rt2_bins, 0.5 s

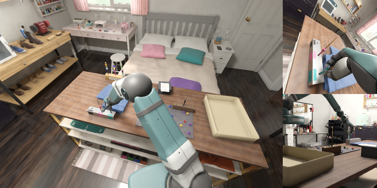R 593 317 937, 1 1 -100, 88 47 1, 5, tips 15 35 124, 24 55 125, 6 54 125. Base. Head -8 47. Camera -7 162 1677, 69 -10 -72, -14 -99 0

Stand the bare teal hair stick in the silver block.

0 128 128 147 128 128 128 237 128 121 129 129 132 129 128 133 130 128 128 128 128 128
